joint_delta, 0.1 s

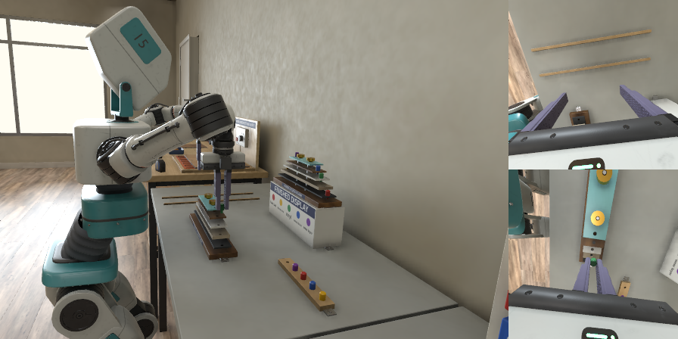R joints 132 51 -115 126 -65 83 -17, 341 -203 153, 0 -1 -100, 100 -9 0, 15. L joints 114 50 -99 96 -74 98 -50, 469 269 179, 0 0 -100, 100 -9 0, 128. Torso joints 303. Base. Camera -3 -1174 477, 41 89 -20, 91 -41 4

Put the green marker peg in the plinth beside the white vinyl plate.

R487495497513490483516485 L500501500501500500500500 B500500500
